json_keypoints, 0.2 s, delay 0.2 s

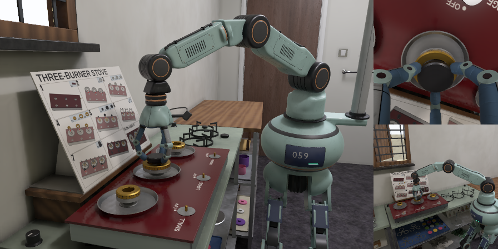R 471 -460 127, 0 0 -100, 100 -9 0, 53, tips 0 -34 146, 29 17 147, -31 17 146. Base. Camera 1237 -171 408, -94 -25 -23, -25 97 0
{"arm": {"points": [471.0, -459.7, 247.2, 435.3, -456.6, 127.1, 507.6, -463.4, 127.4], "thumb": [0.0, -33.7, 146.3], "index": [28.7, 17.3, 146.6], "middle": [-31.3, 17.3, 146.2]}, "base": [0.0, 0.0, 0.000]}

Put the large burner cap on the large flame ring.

{"arm": {"points": [470.9, -460.0, 242.2, 442.5, -457.6, 122.1, 500.3, -463.0, 122.4], "thumb": [0.0, -31.2, 145.3], "index": [23.7, 14.8, 145.1], "middle": [-26.3, 14.8, 144.7]}}
